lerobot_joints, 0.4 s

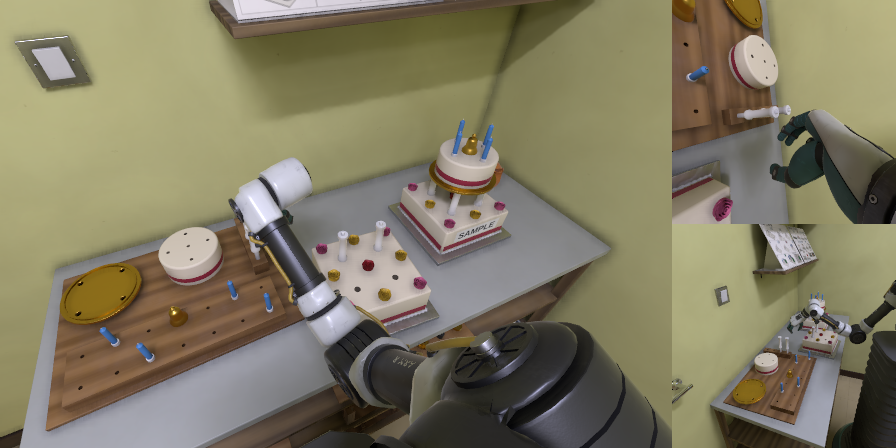R joints 27 8 99 0 -84 -35, 563 -323 197, 14 -46 -88, 92 40 -6, 37, tips 15 21 124, 24 73 125, 6 74 125, -10 40 66, -22 39 59. Torso joints 451. Base. Head -41 44. Camera 54 -57 717, 54 -47 -70, -66 -76 0
{"j1.pos": 26.8, "j2.pos": 7.7, "j3.pos": 98.9, "j4.pos": 0.1, "j5.pos": -83.7, "j6.pos": -34.6, "grip.pos": 39, "thumb_x.pos": 15.1, "thumb_y.pos": 21.2, "thumb_z.pos": 124.4, "index_x.pos": 23.7, "index_y.pos": 73.5, "index_z.pos": 125.3, "middle_x.pos": 6.0, "middle_y.pos": 73.7, "middle_z.pos": 125.0, "ring_x.pos": -9.9, "ring_y.pos": 40.2, "ring_z.pos": 65.7, "little_x.pos": -21.5, "little_y.pos": 39.4, "little_z.pos": 59.1, "t1.pos": 450.7, "forward.pos": 0.0, "left.pos": 0.0, "turn_left.pos": 0.0, "pan.pos": -41.0, "tilt.pos": 43.9}

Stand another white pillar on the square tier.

{"j1.pos": 40.5, "j2.pos": 11.1, "j3.pos": 79.7, "j4.pos": 18.5, "j5.pos": -83.3, "j6.pos": -31.4, "grip.pos": 23, "thumb_x.pos": 15.4, "thumb_y.pos": 27.9, "thumb_z.pos": 123.4, "index_x.pos": 23.6, "index_y.pos": 68.9, "index_z.pos": 124.9, "middle_x.pos": 6.0, "middle_y.pos": 69.4, "middle_z.pos": 124.5, "ring_x.pos": -9.9, "ring_y.pos": 40.2, "ring_z.pos": 64.2, "little_x.pos": -20.9, "little_y.pos": 39.4, "little_z.pos": 58.1, "t1.pos": 450.7, "forward.pos": 0.0, "left.pos": 0.0, "turn_left.pos": 0.0, "pan.pos": -40.9, "tilt.pos": 43.9}
